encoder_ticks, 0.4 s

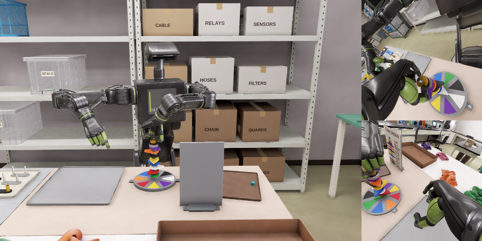R joints 95 84 -89 110 101 -54 21, 453 -321 201, -6 37 -93, 98 17 0, 40, tips 15 9 115, 15 85 116, 6 44 74, -10 40 66, -21 39 60. L joints 93 -5 -84 49 127 -91 -81, 453 -116 199, -2 -1 -100, 74 68 -2, 17, tips 19 -25 107, 17 -69 108, 6 -44 65, -10 -41 58, -22 -41 53. Torso joints 387. Base. Camera 1701 -312 642, -93 24 -26, 25 97 0
3132,3007,1032,3303,3198,1439,2288,40,15,9,115,15,85,116,6,44,74,-10,40,66,-21,39,60,3106,1993,1089,2608,3488,1015,1127,17,19,-25,107,17,-69,108,6,-44,65,-10,-41,58,-22,-41,53,387,0,0,2048

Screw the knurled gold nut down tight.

3131,3006,1032,3303,3197,1439,2288,40,15,9,115,14,84,117,6,44,74,-10,40,65,-21,39,60,3126,2148,1048,2907,3375,1322,1598,21,18,-21,107,17,-71,108,6,-44,69,-10,-40,61,-22,-40,55,387,0,0,2048
